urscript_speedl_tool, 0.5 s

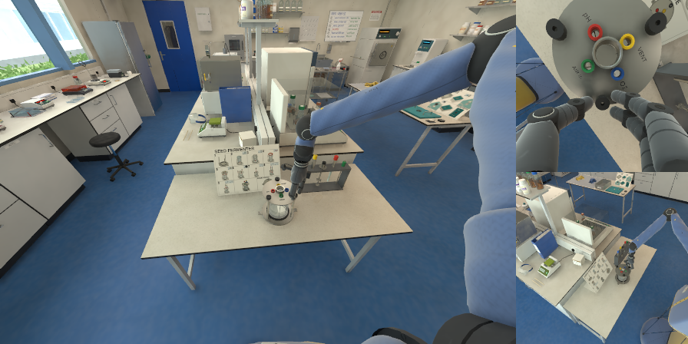R 183 635 586, 0 100 0, 48 0 88, 29, tips 0 -27 177, 15 24 178, -15 25 178. Base. Camera 1641, 0 65 76, 100 0 0

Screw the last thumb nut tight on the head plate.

speedl(in_tool([-0.006, -0.002, 0.006, 0.01, 0.00, 0.23]), a=5)
rq_move(226)
set_thumb([0.000, 0.014, 0.000])
set_index([0.000, -0.011, 0.000])
set_middle([0.000, -0.011, 0.000])
set_base([0.000, 0.000, 0.000])
